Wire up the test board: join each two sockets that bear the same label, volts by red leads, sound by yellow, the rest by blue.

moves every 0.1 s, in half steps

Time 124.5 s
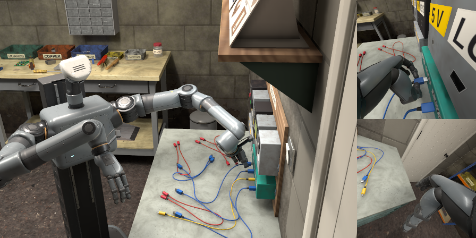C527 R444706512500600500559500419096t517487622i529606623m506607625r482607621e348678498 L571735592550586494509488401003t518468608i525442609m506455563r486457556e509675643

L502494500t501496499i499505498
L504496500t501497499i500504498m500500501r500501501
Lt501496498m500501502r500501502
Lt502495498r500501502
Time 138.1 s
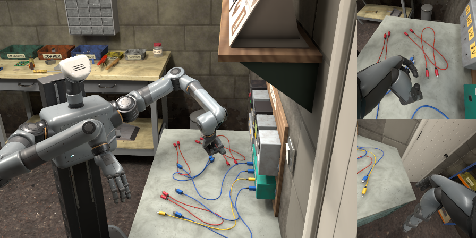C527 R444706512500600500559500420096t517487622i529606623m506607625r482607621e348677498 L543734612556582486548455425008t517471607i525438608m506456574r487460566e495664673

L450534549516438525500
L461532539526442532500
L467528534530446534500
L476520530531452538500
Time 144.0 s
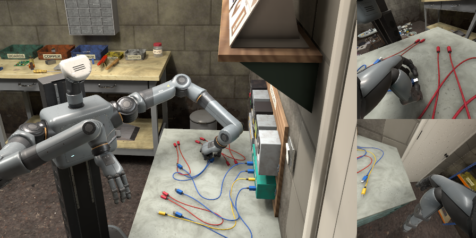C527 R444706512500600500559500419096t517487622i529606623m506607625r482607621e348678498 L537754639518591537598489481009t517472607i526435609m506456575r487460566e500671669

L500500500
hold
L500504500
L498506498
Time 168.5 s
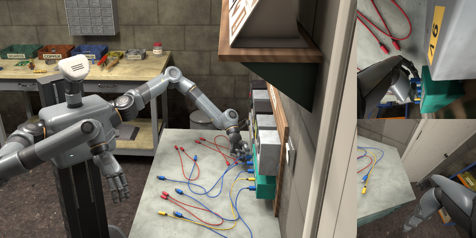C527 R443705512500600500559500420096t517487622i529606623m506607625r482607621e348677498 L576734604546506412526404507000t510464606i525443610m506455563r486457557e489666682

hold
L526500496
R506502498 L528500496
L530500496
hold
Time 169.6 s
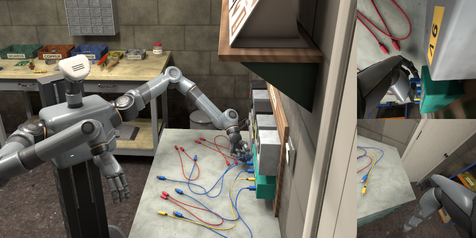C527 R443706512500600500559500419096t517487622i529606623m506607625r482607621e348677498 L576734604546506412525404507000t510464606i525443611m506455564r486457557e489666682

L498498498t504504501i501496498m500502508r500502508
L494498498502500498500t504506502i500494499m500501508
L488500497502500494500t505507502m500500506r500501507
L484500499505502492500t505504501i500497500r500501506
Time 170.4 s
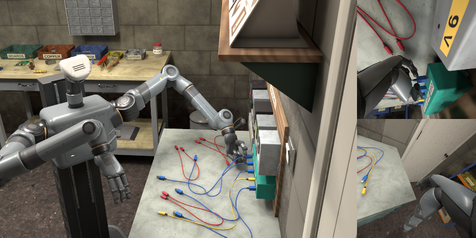C527 R444706512500600500559500419096t517487622i529606623m506607625r482607621e348677498 L571733604547506412517402503007t518470607i525437609m506456575r487460570e484665686

L484500499502500494500
L490500499502500496500
hold
L500500500
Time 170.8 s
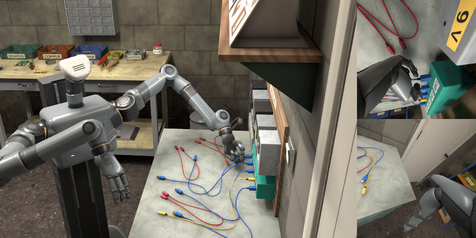C527 R444706512500600500559500419096t517487622i529606623m506607625r482607621e348677498 L569734603547505412514401501007t518470607i525437609m506456575r487460567e483665687

Lm500500499
Lt500498500i500503500
Lt500496500i500505500
Li500505500
Lt500497500i500505500
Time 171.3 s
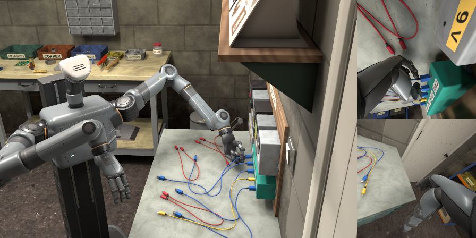C527 R444706512500600500559500419096t517487622i529606623m506607625r482607621e348677498 L569734603547505412514401502003t518468607i525441609m506456575r487460567e483665687

Lt500497500i500505500
Li500505500
Lt500497500i500505500
Lt500496500i500500499
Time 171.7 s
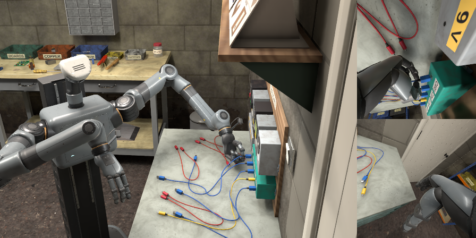C527 R444706512500600500559500419096t517487622i529606623m506607625r482607621e348677498 L569734603547505412514401501000t518465608i524447610m506456575r487460567e483665687

Lt500500499i500502499
Lt501492496i499509495m500500499r500500498
Lt502486492i499516490m500500497r500500497
Lt503480489i498519486r500500497
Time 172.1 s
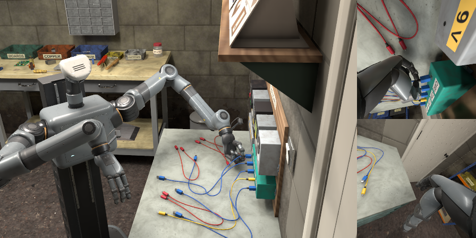C527 R444706512500600500559500419096t517487622i529606623m506607625r482607621e348677498 L569734603547505412514401501000t517463607i524449609m506456573r487460565e483665687

Lm500500497r500500497
Lt504484491i499516488m500500497r500500497
L502498502t504485492i499516488m500500497r500500497
L504498502t504487493i499515490m500500497r500500497
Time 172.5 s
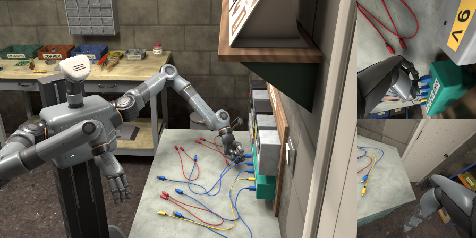C527 R444706512500600500559500419096t517487622i529606623m506607625r482607621e348677498 L569734603546505412514401501000t516459605i524450608m506456569r487460561e483665687

L506500502t504485492i499516488m500500497r500500497
L510500501t504484491i499518487m500500497
L512500499i499518486m500500497r500499498
L516500499m500500497
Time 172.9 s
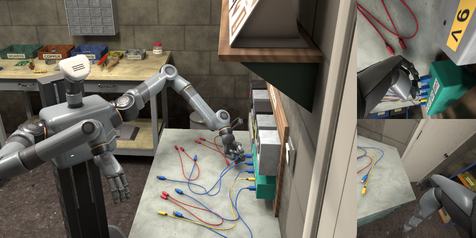C527 R443706512500600500559500419096t517487622i529606623m506607625r482607621e348677498 L569734603546505411514401501000t516459606i524450608m506456566r487460558e483665687

L520498499m500499498r500499499
L522498502t505484491r500499499
L524500502
L524500502
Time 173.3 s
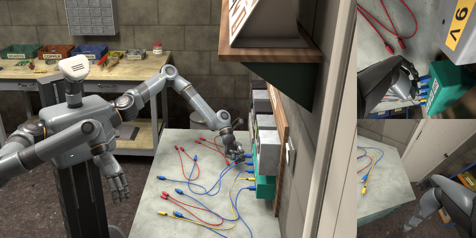C527 R443705512500600500559500419096t517487622i529606623m506607625r482607621e348677498 L570734603546506411515401501000t515459605i524451608m506455564r487458557e484665686

L524498502
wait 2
L528498504
L530498506
L531498508
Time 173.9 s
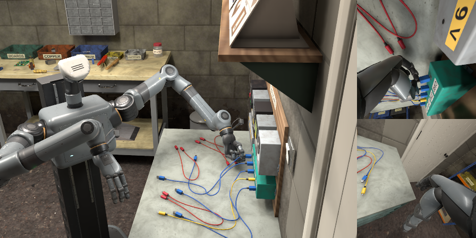C527 R443705512500600500559500419096t517487622i529606623m506607625r482607621e348677498 L570734603546506411515401501000t515459605i524451608m506455564r487458557e485665686

hold
hold
L533496514
L534492523
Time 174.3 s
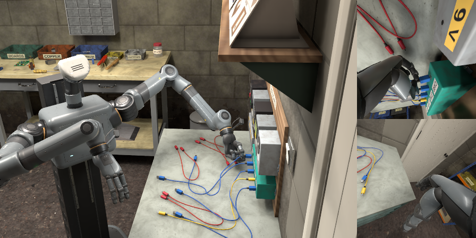C527 R443705512500600500559500419096t517487622i529606623m506607625r482607621e348677498 L570734603545506411515401501000t515459605i524451608m506455564r487458557e485665686

L537494519
L539496513r500499500
L539498511
R512502503 L538502507
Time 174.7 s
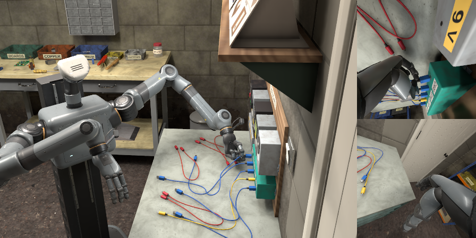C527 R442705512500600500559500419096t517487622i529606623m506607625r482607621e348677498 L570734603545506411515401501000t515458605i524450608m506455564r486457557e485665686

L538502505
L536502503
R506502500 L528502496
hold
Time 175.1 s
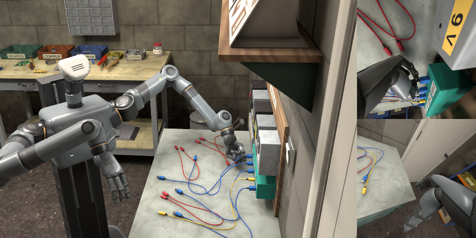C527 R443705512500600500559500420096t517487622i529606623m506607625r482607621e348677498 L571735604546505412515401502000t514458604i524451608m506455564r486457557e485665686

L526496502
L528494506
R506502498
L528494506
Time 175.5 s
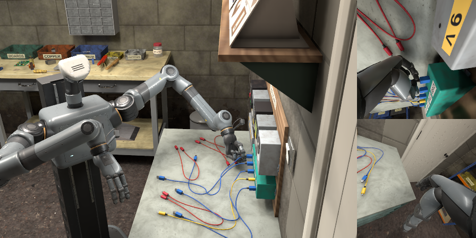C527 R443706512500600500559500419096t517487622i529606623m506607625r482607621e348677498 L571734604546506411515401502000t514458604i524450608m506455564r486457557e485665686

hold
hold
R508502503 L522496504i499517487
L514496503t505492496i499510492m500500502r500501502
L508498501500500500500t503506503i501495499m500500506r500502506
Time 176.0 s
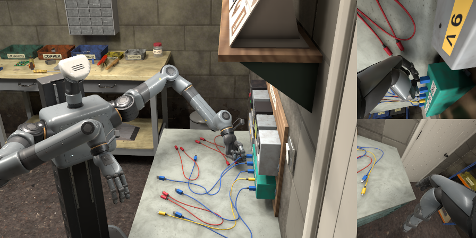C527 R443706512500600500559500419096t517487622i529606623m506607625r482607621e348677498 L571734604546505412515401502000t515458604i524450608m506455564r486458557e485665686

R504500500 L502498498500502500500t501515504i501485501m500501510r500501507
L500500498t501517504i502483501r500501506
Lt502516504i501487501m500500505r500501505
L498502498t502506500i501495500m500500503
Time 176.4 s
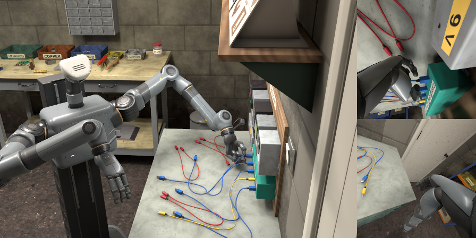C527 R444706512500600500559500419096t517487622i529606623m506607625r482607621e348677498 L571734604546505411515401502010t516472608i526435609m506456573r487459564e484665686

Lt501500499i500500501
Lm500500502
Li500501500
L498498502t500497500i500503500
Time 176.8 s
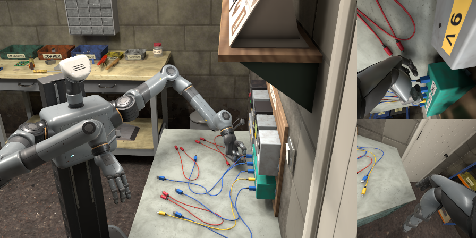C527 R444706512500600500559500419096t517487622i529606623m506607625r482607621e348677498 L571734604546505411515401502013t517474608i526433609m506457575r487460567e484665686

L483486519t501498500i500502499m500500499
L463474537t501495498i500506497m500500497r500499498
L436472553500508500500t500501500i500501500m500500499r500499500
L414474552500520500500t500498499i500503499m500500499r500500499
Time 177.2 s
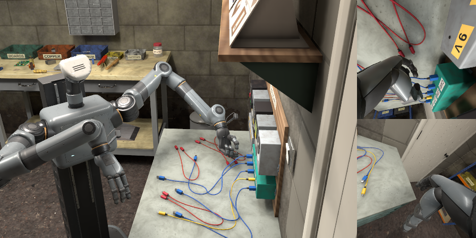C527 R444706512500600500559500419096t517487622i529606623m506607625r482607621e348677498 L560730612542506409515401501008t518471607i525437608m506456574r487459566e475663692

L409470513500542500500t499501501i500498502m500500501r500500501
L412466470504562500500
L418468448510572501500t500501501i500498501r500500501
L424474444516574499500
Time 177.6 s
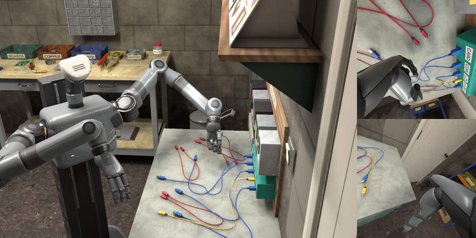C527 R444706512500600500559500419096t517487622i529606623m506607625r482607621e348677498 L540723607499511401512401489009t517472608i525436609m506456574r487459567e470659694

L434480445522572496500
L446484444529570490500
L464492441531566484500
L482500439534564478500
